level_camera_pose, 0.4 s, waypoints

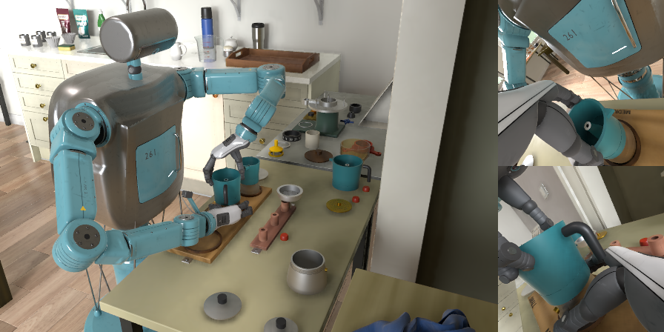R -74 699 1164, -2 31 95, 100 0 1, 92, tips 15 -6 125, 23 100 126, 7 100 125. L -80 601 1164, 0 100 0, 95 0 31, 79, tips 11 0 125, 25 -96 127, 7 -91 126. Base. Camera 740, -1 44 90, 100 2 0
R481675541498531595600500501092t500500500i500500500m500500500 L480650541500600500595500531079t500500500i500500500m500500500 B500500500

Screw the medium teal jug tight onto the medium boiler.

R481675541498531595600500501091t500500499 L480651541499600500585501553076t500501500i501500500m501500500
